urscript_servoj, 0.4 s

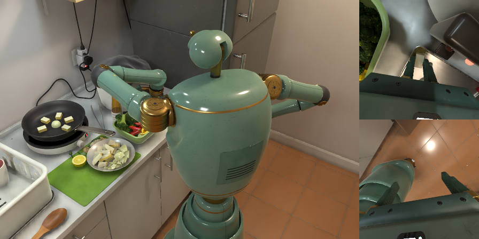R joints -17 74 -36 136 50 -77 84, 182 -321 711, 0 0 -100, 0 -100 0, 110. L joints 107 27 -113 110 110 -89 161, 452 116 886, 9 11 -99, 77 -64 0, 22. Torso joints 288. Base. Camera -798 551 1869, 71 -33 -61, -41 -91 1
servoj([-0.2950, 1.2865, -0.6290, 2.3730, 0.8788, -1.3426, 1.4689]) # right
rq_move(0) # right
servoj([1.8662, 0.4625, -1.9701, 1.9218, 1.9228, -1.5590, 2.8069]) # left
rq_move(205) # left
set_torso([0.288])
set_base([0.000, 0.000, 0.0000])

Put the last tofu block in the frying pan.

servoj([1.9328, 0.4721, -1.9525, 1.9546, 1.9998, -1.5905, 2.8019]) # left
rq_move(207) # left
